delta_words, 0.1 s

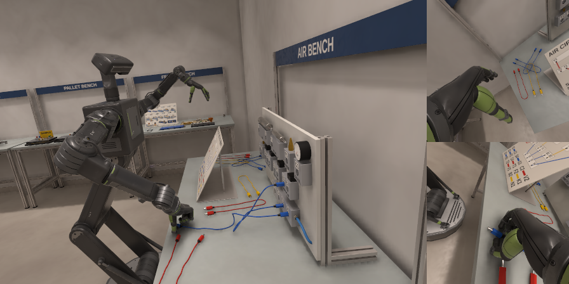R -193 559 873, -5 100 5, 34 -3 94, 14, tips 17 27 106, 17 68 108, 7 44 75, -10 40 66, -21 39 60. L -111 142 1672, -1 100 -1, -100 -1 -1, 96, tips 15 12 123, 21 -106 124, 4 -106 125, -13 -107 122, -28 -104 102. Base. Camera 554, -3 25 97, 99 11 0

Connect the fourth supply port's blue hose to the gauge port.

R left 1 down 3 away 1 tipaway 0 close 3t500504501i500495500m500500500l500500500 L right 0 B500500500
